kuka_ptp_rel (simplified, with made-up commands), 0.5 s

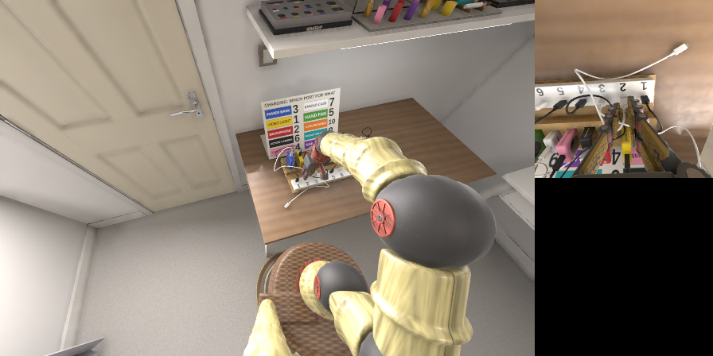R joints 1 -28 72 88 4 39 -20, 496 2 84, 17 4 -98, -26 96 0, 15. Torso joints 116. Base. Camera 42 192 812, 51 0 -86, 1 -100 0

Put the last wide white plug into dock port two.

PTP_REL {A1 -0.10, A2 1.01, A3 0.66, A4 -0.42, A5 0.08, A6 -1.20, A7 -0.02}
GRIP(5.7)
